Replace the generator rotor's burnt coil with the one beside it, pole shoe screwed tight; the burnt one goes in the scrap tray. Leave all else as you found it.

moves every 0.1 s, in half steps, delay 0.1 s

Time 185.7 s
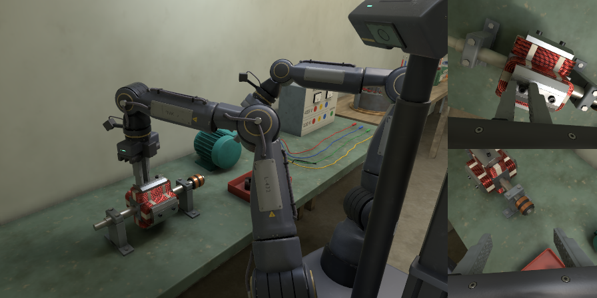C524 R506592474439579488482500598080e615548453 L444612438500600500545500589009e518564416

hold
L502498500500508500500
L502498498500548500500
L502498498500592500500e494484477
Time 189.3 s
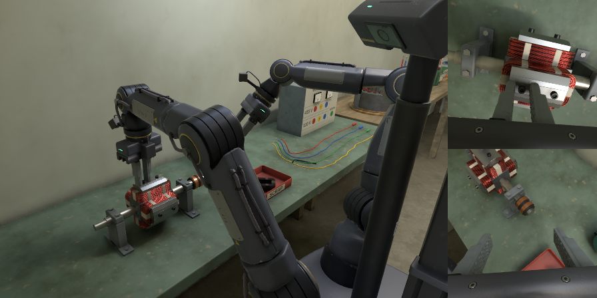C524 R506592474439579488482500598080e615548453 L444612438500600500562500578018e494553377

hold
hold
hold
hold
hold
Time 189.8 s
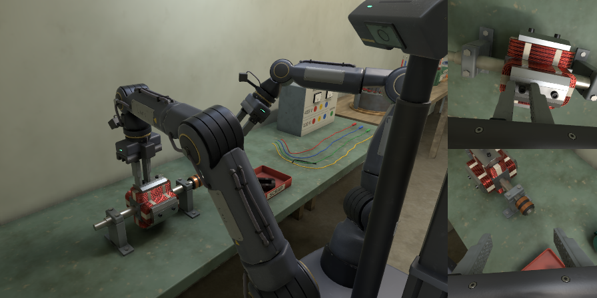C524 R505592474439579488482500598080e615548453 L444612438500600500562500578017e493553377

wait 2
L502498498500452500500
L502498498500404500500
L502498500500382500500
L502498500502378500500e518496515
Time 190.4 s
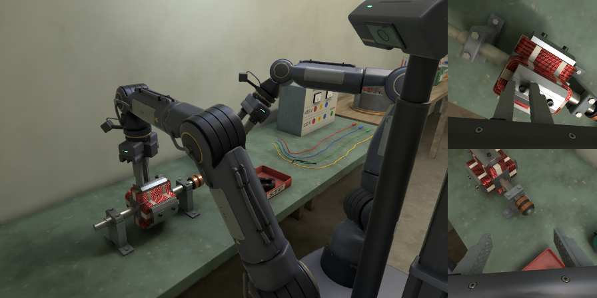C524 R505592474439579488482500598080e615548453 L444612438500600499524501597017e494553378

L502498498500378502500
L502498498500382500500
L500498498500378500500
L500498498500378500500
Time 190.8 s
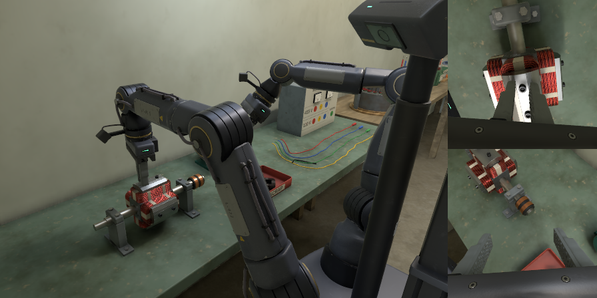C524 R506592474439579488482500598080e615548453 L444612438500600500442500581017e498553381

L502500498500378500500e519496520
L502500498500380502500
L500498500500382502500
L500498498500378500500
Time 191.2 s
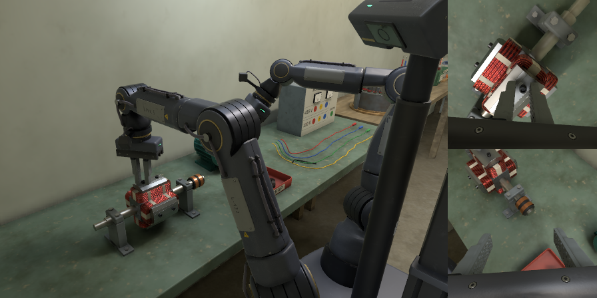C524 R505592474439579488482500598080e615548453 L444612438500600500400500508017e501552384

L500498498502380500500
L502498498500382500500e520502524
L502498500500380500500
L502498500500378500500
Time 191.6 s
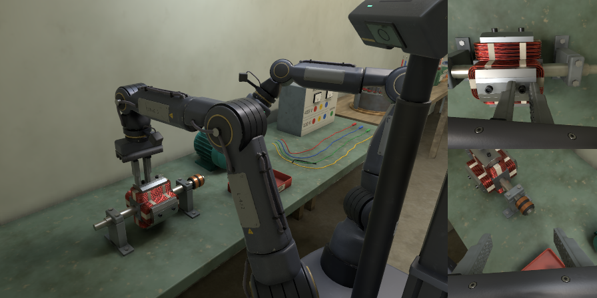C524 R506592474439579488482500598080e615548453 L444612438500600500429500429017e505552388

L500498498500380500500
L500500498500378500500e521506530
L502498498500382502500
L502498498500378502500
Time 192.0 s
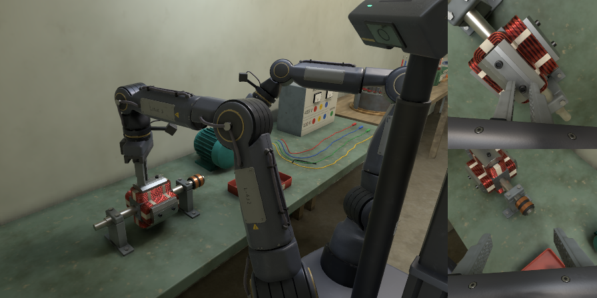C524 R505592474439579488482500598080e615548453 L444612438500600500508500400017e508553393

L500498498502380500500
L500500498502380500500e520516536
L500500498500380500500
L502498498500380500500
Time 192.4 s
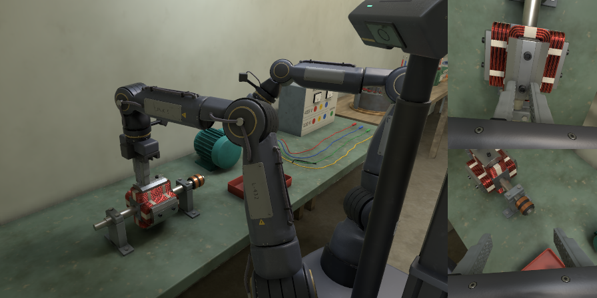C524 R506592474439579488482500598080e615548453 L444612438500600500581500441017e513555400

L500498498500380500500
L502498498500380500500
L502498498500382500500
L502498498500378502500e515526541
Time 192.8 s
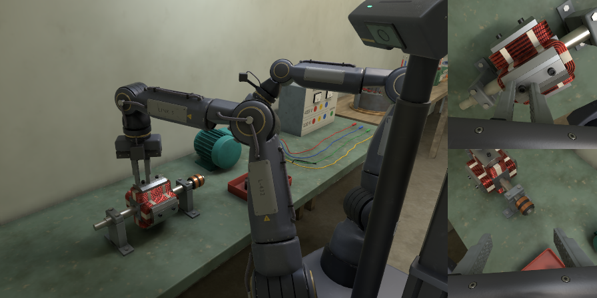C524 R506592474439579488482500598080e615548453 L444612438500600500597500524017e516558407

L500500498500380502500
L500500500500386500483
L500498498502428500500
hold
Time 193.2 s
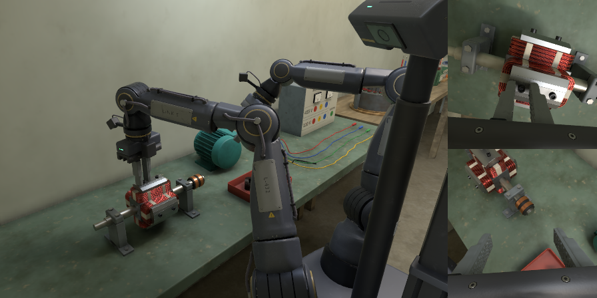C524 R506592474439579488482500598080e615548453 L444612438500600500550500586017e518563415

hold
L502500498500500500500
hold
L502500498500508500500
L502500498500548500500
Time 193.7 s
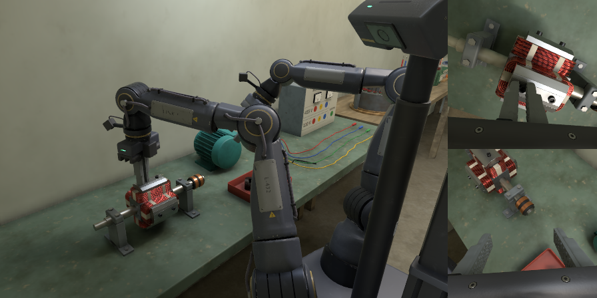C524 R506592474439579488482500598080e615548453 L444612438499600500545500589009e519564415

L502500498498592500500e492484478
L502500498498618498500
L502500498500620498500
L502500498500622498500
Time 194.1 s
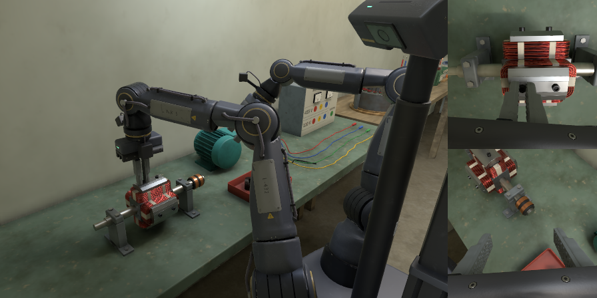C524 R506592474439579488482500598080e615548453 L444612438499600499584501554009e518561411

L502500498500622498500e485480467
L502500498500620498500
L502500500500620498500
L502500500500618500500
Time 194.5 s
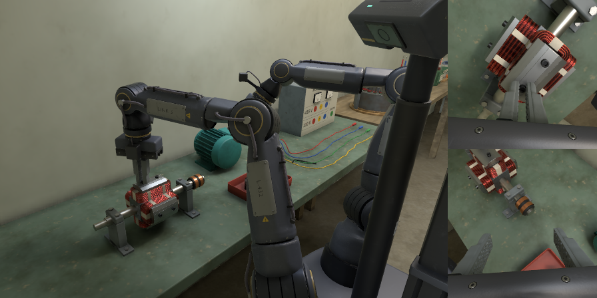C524 R506592474439579488482500598080e615548453 L444612438499600499595500469009e515556404

L502500498500620500500
L502500498500622498500e481490470
L502500498500620498500
L502500498500618498500
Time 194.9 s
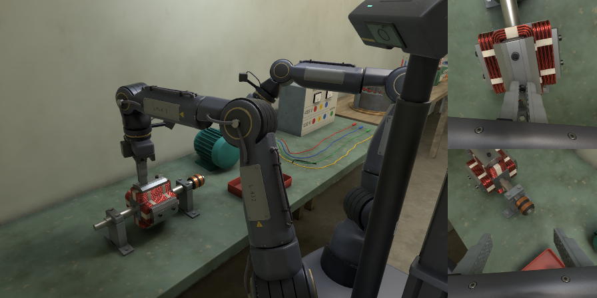C524 R506592474439579488482500598080e615548453 L444612438499600500539500408009e511553396

L502500498500620498500
L502500498500622500500
L502500498500618500500e483498481
L502500498500620500500
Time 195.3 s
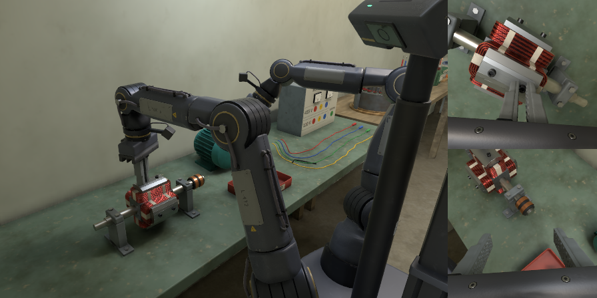C524 R505592474439579488482500598080e615548453 L444612438499600500455500411009e506552390

L502500498498622500500
L502500498498622500500
L502500500500622498500
L502500500500618498500
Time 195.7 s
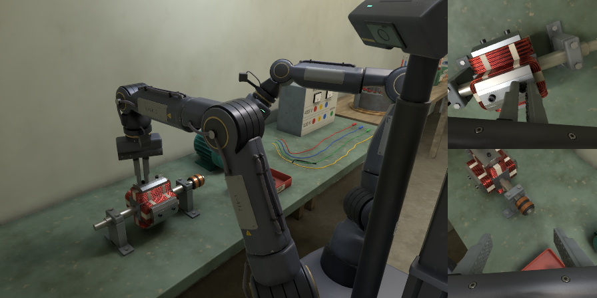C524 R505592474439579488482500598080e615548453 L444612438499600499403499477009e503552385

L502500498500620500500e486502487
L502500498500620500500
L502500498500620500500
L502500498500620500500
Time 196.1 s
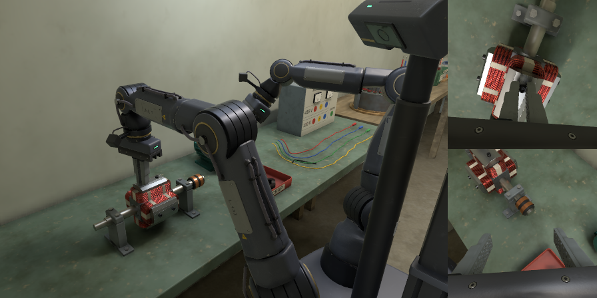C524 R505592474439579488482500598080e615548453 L444612438499600500419500559008e499552382

L502500498500620500500
L502500498500622498500
L502500498498620498500
L502500498498618500500e490504496
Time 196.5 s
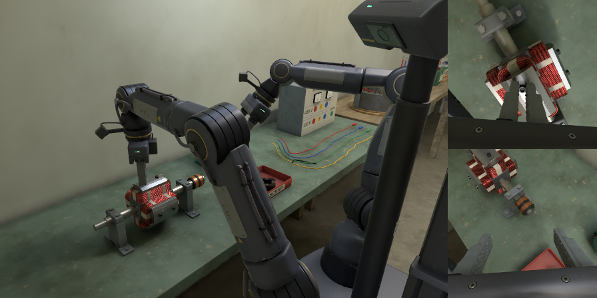C524 R505592474439579488482500598080e615548453 L444612438499600500492500600008e496553379

L502500500500614500510
L502500500500574500509
L502500500500528500500
hold
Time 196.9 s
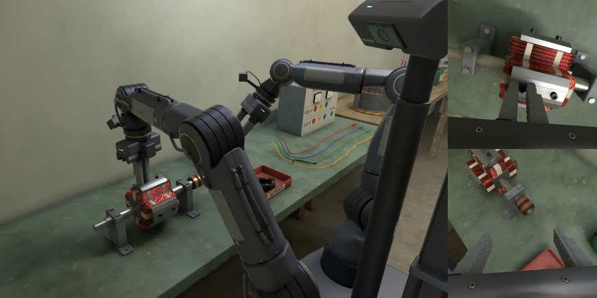C524 R505592474439579488482500598080e615548453 L444612438500600500560501580017e494553377

hold
hold
L500498498500452500500
L502498498502404500500
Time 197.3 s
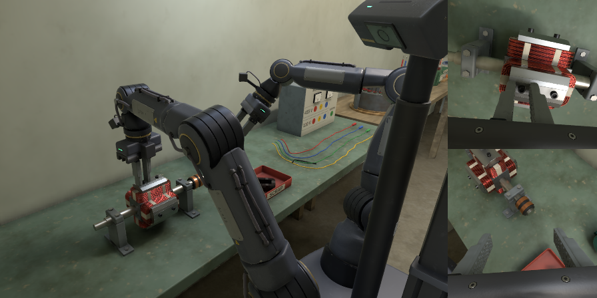C524 R505592474439579488482500598080e615548453 L444612438500600500561501580017e494554377

L502498498502378500500
L502498498500380500500
L500500498500378500500e517496519
L502498500500378500500
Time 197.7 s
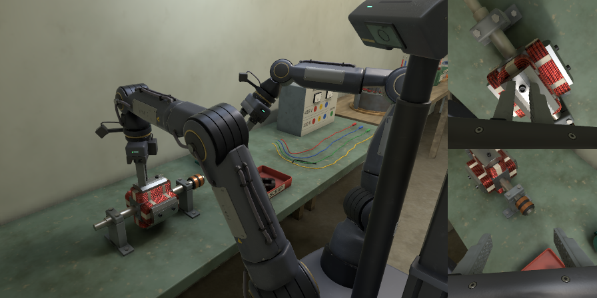C524 R505592474439579488482500598080e615548453 L444612438500600500481500598017e496553379

L502498498500378500500
L500498498500380500500
L500498498500378500500
L502498498500378502500
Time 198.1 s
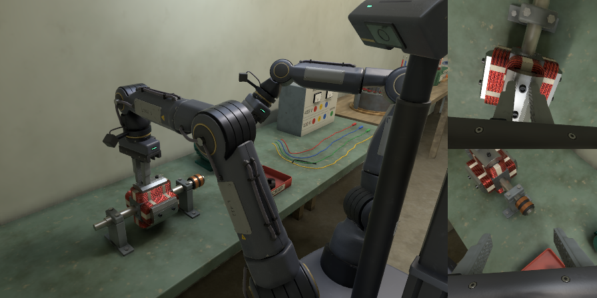C524 R505592474439579488482500598080e615548453 L444612438500600500413500549017e499552382

L502498498500380502500e521498522
L502498498500380500500
L500498500502378500500
L500500500500380500500
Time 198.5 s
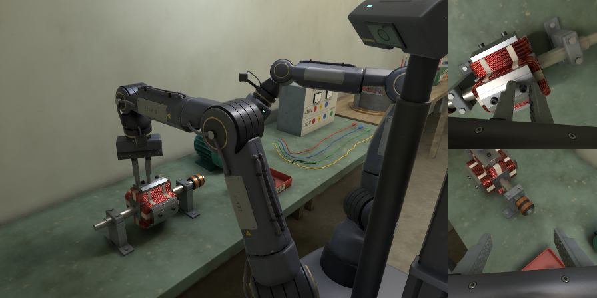C524 R506592474439579488482500598080e615548453 L444612438500600500406500465017e503552386

L500500498500380500500e520504526
L502498498500378500500
L502498498500382500500
L500498498500378500500
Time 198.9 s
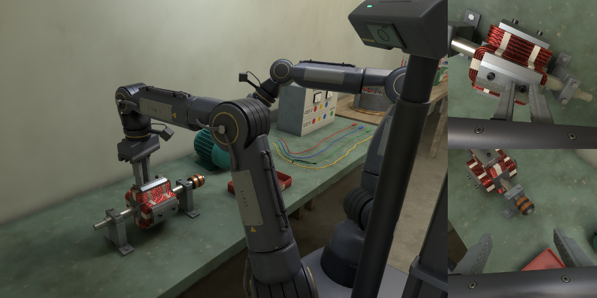C524 R506592474439579488482500598080e615548453 L444612438500600500465500406017e507552390

L500498498500378500500e523508532
L502498498500380502500
L502498500500380502500
L502500498502380500500
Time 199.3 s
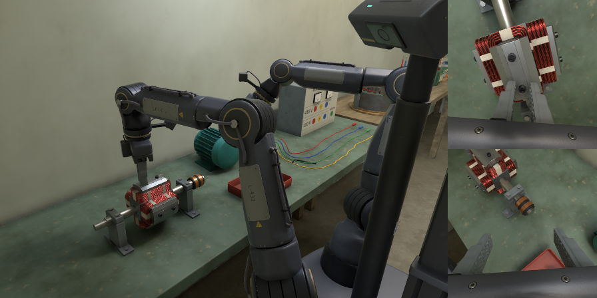C524 R506592474439579488482500598080e615548453 L444612438500600499549499413017e511554397

L500500498502378500500
L500498498500380500500e518518538
L502498500500380500500
L500498498500382500500
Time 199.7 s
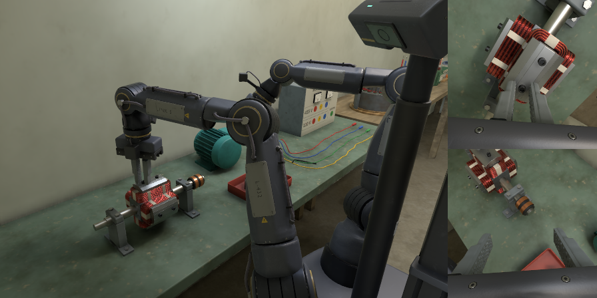C524 R506592474439579488482500598080e615548453 L444612438500600500598500480017e514556403

L500500498500378500500
L500500498500378502500e515526541
L502498498500380502500
L502498498500386500482
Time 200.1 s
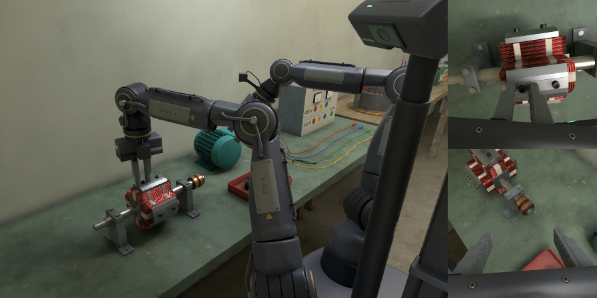C524 R506592474439579488482500598080e615548453 L444612438500600499578501562017e517561411

L500498498502428500500
L500500498500470500500
hold
L500500498500500500500
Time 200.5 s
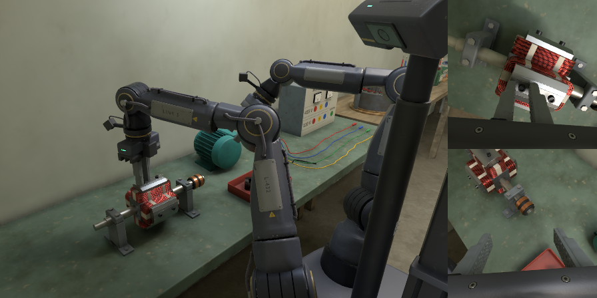C524 R506592474439579488482500598080e615548453 L444612438500600499545501589010e519564415

hold
L502500500500508500500
L502500500500548500500
L502500500500590500500e494484477
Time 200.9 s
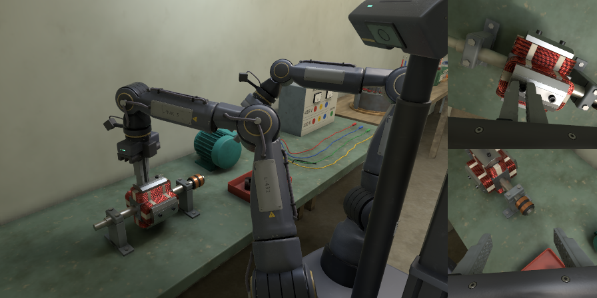C524 R506592474439579488482500598080e615548453 L444612438500600499549501587008e518564415

L502500500502614500500
L502500500500618498500
L502500500500618498500
L502500500500618498500e485480467
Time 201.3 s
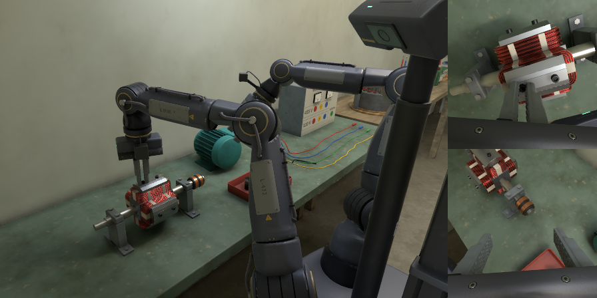C524 R506592474439579488482500598080e615548453 L444612438500600499596501527008e517560409

L502500500502620498500
L502500500500618498500
L502500500500620498500
L502500500500620498500e483488469
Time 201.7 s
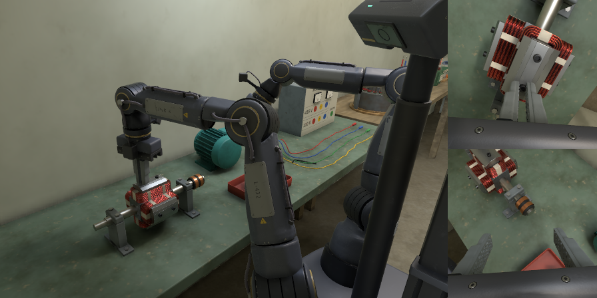C524 R506592474439579488482500598080e615548453 L444612438500600499584500446008e514556402

L502500500502618498500
L502500500500618500500
L502500500500618500500
L502500498500618498500
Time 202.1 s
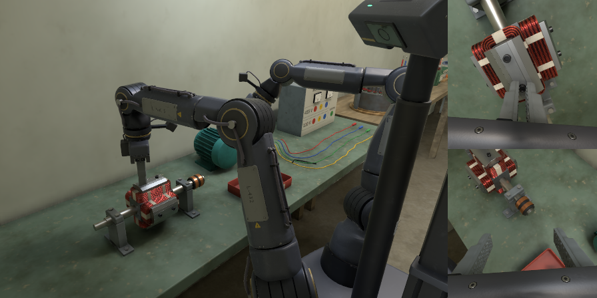C524 R506592474439579488482500598080e615548453 L444612438499600499515499401008e510553395

L502500498500618498500e482498477
L502500498500616500500
L502500498500618500500
L502500498500618500500
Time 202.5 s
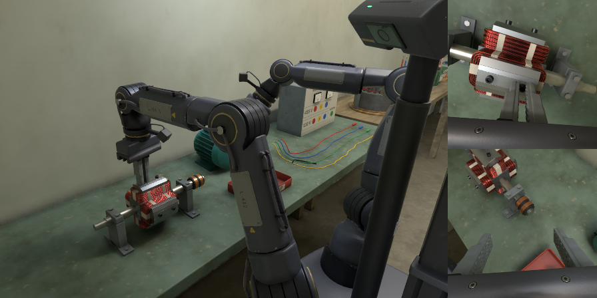C524 R506592474439579488482500598080e615548453 L444612438499600500437499422008e506552390

L502500498500620500500
L502500498500618500500
L502500498498616498500e486502489
L502500498498616500500
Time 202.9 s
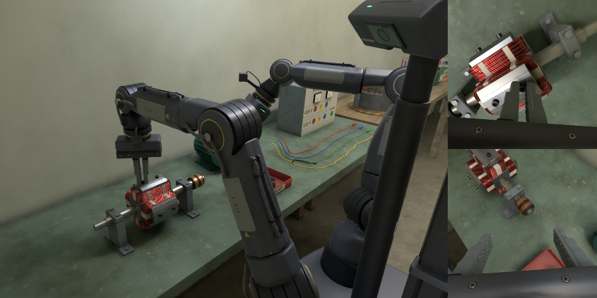C524 R505592474439579488482500598080e615548453 L444612438499600500400499496008e502552384

L502502498500616500500
L502502498500618500500
L502502498500616500500
L502502498500618500500
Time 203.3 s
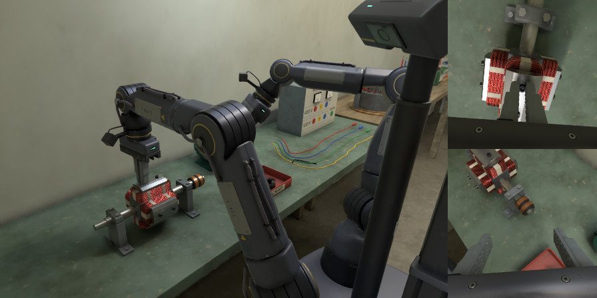C524 R506592474439579488482500598080e615548453 L444612438499600500431500572008e499552381

L502502498498616498500
L502502498498616498500e489504496
L502502498500610500500
L502500498500600500500
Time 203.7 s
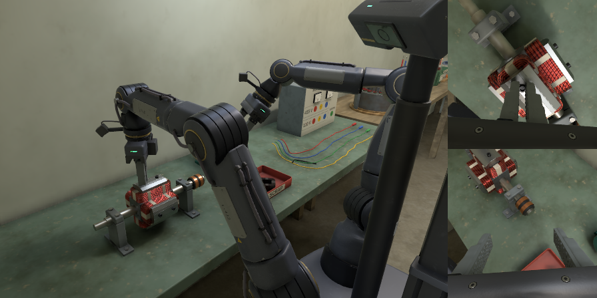C524 R505592474439579488482500598080e615548453 L444612438500600500506501600008e496553379

L502500500500586500500
L502500500500572498512
L502500500500542500500
L502500500500516500500
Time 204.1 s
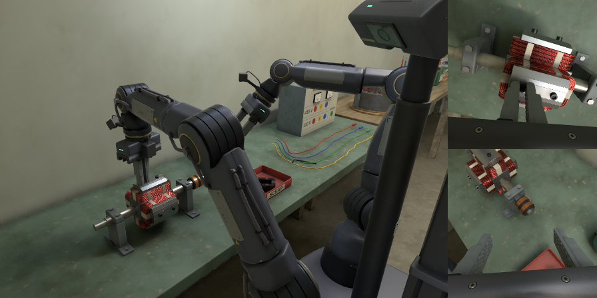C524 R505592474439579488482500598080e615548453 L444612438500600500560500580008e494553377

hold
L500500498
hold
hold
